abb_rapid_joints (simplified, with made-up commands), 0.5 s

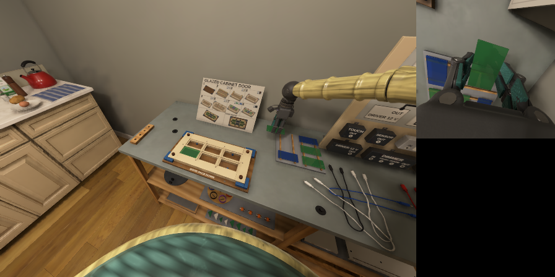R joints 118 24 45 81 -58 -65 -49, 878 -152 99, 1 -1 -100, 100 -3 1, 57. Torso joints 624. Base. Camera 129 26 618, 69 23 -68, 32 -95 0
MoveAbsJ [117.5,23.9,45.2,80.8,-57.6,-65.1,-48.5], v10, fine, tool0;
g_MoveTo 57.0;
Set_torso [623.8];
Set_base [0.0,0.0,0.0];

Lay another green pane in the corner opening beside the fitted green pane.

MoveAbsJ [119.9,16.4,46.8,88.6,-56.2,-61.3,-35.3], v300, fine, tool0;
g_MoveTo 45.2;
Set_base [-0.1,0.0,0.0];
